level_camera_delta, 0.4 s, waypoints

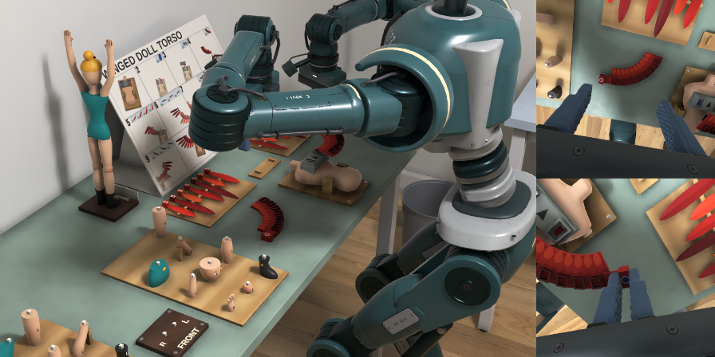R 126 799 1653, 0 100 0, -63 0 77, 11. L -21 710 1382, 0 100 -1, 48 1 87, 77. Base. Camera 909, 0 50 86, 100 -1 0

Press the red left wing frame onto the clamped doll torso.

R490500448500550500490 L500500500 B500500500
